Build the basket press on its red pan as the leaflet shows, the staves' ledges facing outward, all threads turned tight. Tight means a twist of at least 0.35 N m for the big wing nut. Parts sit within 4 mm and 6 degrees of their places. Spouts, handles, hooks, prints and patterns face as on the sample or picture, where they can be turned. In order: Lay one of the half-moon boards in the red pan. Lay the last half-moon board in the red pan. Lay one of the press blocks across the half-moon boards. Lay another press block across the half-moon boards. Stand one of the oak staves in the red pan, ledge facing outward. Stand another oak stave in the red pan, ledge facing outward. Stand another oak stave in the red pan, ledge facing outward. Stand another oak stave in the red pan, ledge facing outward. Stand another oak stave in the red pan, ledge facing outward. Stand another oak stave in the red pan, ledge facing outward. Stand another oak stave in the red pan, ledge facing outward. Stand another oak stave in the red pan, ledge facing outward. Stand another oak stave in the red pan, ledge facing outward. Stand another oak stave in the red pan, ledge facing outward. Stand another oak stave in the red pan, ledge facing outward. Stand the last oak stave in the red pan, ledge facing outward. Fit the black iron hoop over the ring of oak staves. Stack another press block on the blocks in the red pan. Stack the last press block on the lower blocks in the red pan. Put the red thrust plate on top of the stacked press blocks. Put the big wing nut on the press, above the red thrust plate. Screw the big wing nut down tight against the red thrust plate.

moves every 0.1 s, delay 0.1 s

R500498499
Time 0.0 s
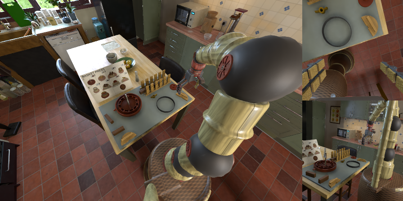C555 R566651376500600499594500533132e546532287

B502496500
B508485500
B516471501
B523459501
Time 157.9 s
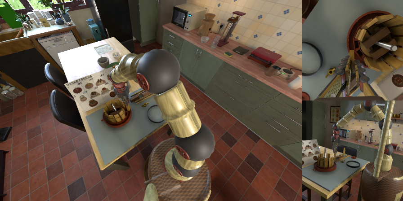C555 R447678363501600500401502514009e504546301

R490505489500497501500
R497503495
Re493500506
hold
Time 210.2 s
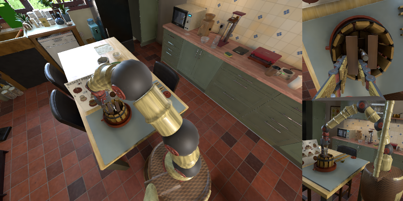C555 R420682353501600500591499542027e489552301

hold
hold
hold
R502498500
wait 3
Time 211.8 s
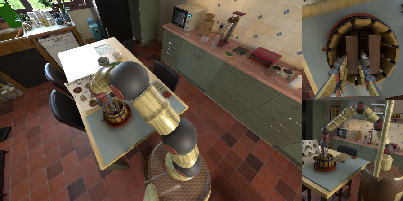C555 R420688353501600500591499541027e487554303

hold
R501498500500500500510
R501498500500500500507
hold
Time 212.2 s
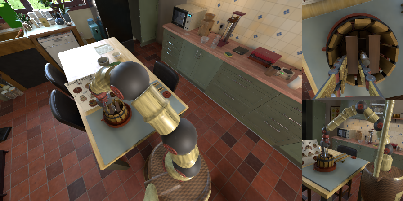C555 R420688353501600500591499541027e487554303

hold
hold
hold
R502497499
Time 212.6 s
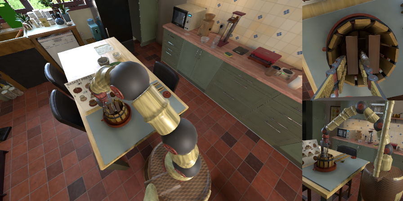C555 R420688353501600500591499541034e487554303

R502490499
R502480499
R504465501
R510456504500500500521
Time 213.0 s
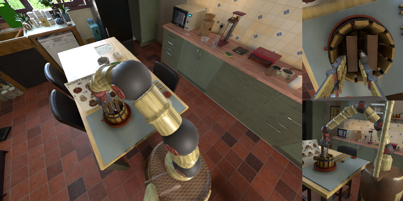C555 R421681353501600500591499541034e490551301

R523458512
R537469520500501500500
R547486526
R550500528500501499500
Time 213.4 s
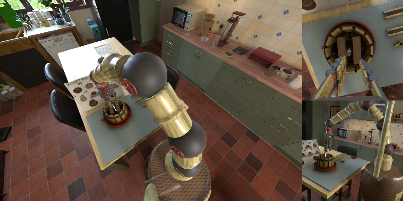C555 R433668361500600500591500540043e501545300

R551510528500501499500
R550514527
R551516527500501500500
R551516527500502499500
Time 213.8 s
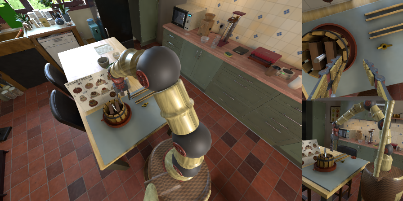C555 R454674373500600499592500539055e508545305

R552516527
R551516527501501499500
R551516527501501500500
R551516527501501500500
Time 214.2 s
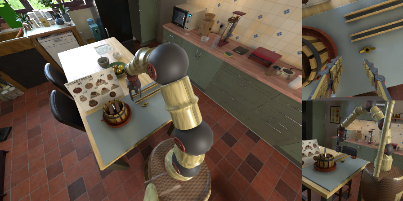C555 R474681384500600499593500537055e514547312

R551516527501501499500
R551516528501501499500
R551516528
R551516527501501499500
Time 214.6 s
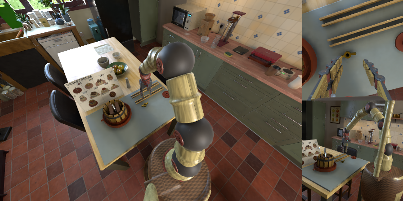C555 R494689396500600499593500536055e521551320

R551516527501502499500
R550516527
R550516527
R550517527501501500500
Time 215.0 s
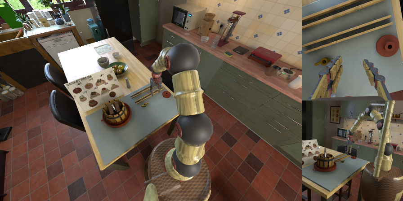C555 R514696407500600499594500534055e529557330

R550518527
R549517526500501499500
R544516524
R537515520501501499500
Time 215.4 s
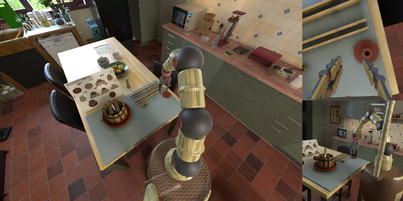C555 R534704418500600498594501533055e537565339

R523513512
R511510506
R503505501
hold
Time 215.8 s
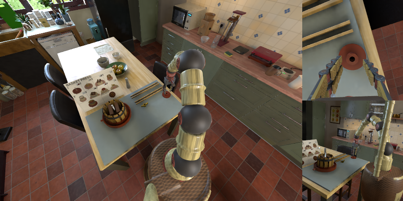C555 R541709422500600499595500532055e540569343

hold
hold
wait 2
R498498498
R497498498
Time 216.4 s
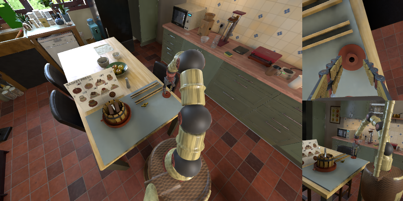C555 R541709422500600499595500532055e540569343

hold
hold
hold
R500503499
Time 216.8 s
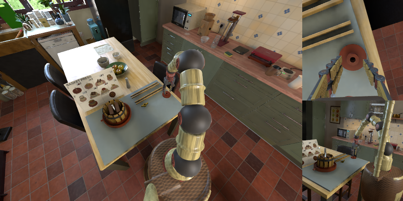C555 R540709422500600499595500533055e540569343

R500508499
R500515498500501500500
R500517499500501500487
R500515498
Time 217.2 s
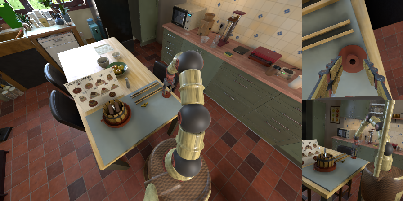C555 R540715422500600499595500532055e540573346

R499509499
R499503498
hold
hold
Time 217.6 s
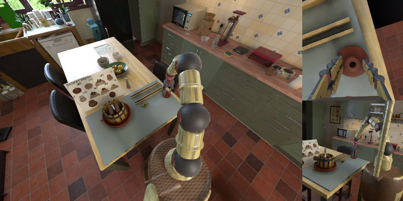C555 R540718422500600499595500532048e540574347

R500498498500500500460
R500499499500500500460
R500499499500500500461
hold
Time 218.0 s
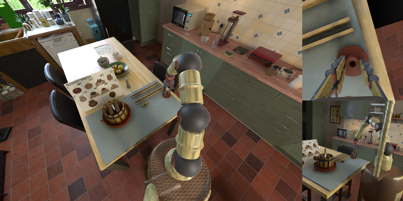C555 R540718422500600499595500532037e540574347

Re498500506
hold
hold
hold
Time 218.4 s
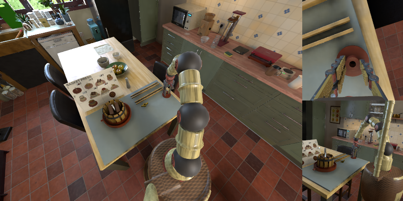C555 R540717422500600499595500532036e540574347

R496492497
R491485495
R478477489
R466471482
